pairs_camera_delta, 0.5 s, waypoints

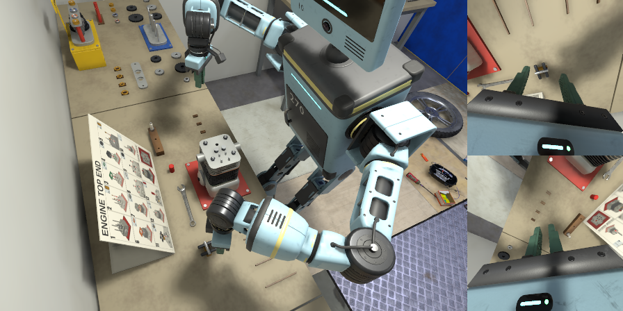R -119 -258 977, -8 60 80, -36 73 -58, 15. L -34 243 806, -8 59 81, -9 80 -59, 59. Base. Camera 920, 8 -59 -81

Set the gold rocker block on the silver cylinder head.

R: position x=-32 y=-70 z=+38 rotation rx=+0.4 ry=+0.0 rz=+0.0 | L: position x=-48 y=+34 z=+56 rotation rx=+2.3 ry=-18.2 rz=-23.8
